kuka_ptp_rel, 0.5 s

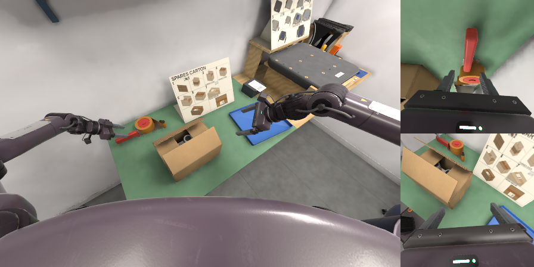R joints 84 76 -94 117 -44 9 57, 486 -184 1019, 31 57 -76, 94 -31 15, 110. L joints 65 64 -99 56 -32 41 40, 549 441 844, 35 -54 -77, 84 55 0, 60. Torso joints 791. Base. Head 0 57. Camera 125 1 1488, 54 0 -84, 0 -100 0

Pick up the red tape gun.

R: PTP_REL {A1 -0.01, A2 -0.08, A3 -0.01, A4 -0.11, A5 0.00, A6 0.03, A7 -0.01}
L: PTP_REL {A1 -3.58, A2 -5.18, A3 0.74, A4 -5.61, A5 2.86, A6 0.54, A7 0.62}
